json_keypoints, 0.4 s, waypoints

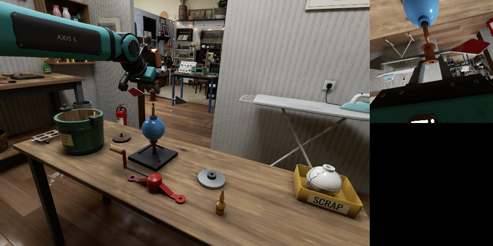R 591 251 326, 66 31 -68, -43 91 0, 35. Camera 206 -389 471, 62 69 -36, 76 -65 5
{"arm": {"points": [511.9, 214.0, 407.9, 602.8, 226.2, 325.8, 579.4, 276.1, 325.8]}}

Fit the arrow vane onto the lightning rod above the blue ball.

{"arm": {"points": [512.2, 214.1, 386.6, 601.2, 230.8, 304.7, 581.9, 271.7, 304.6]}}
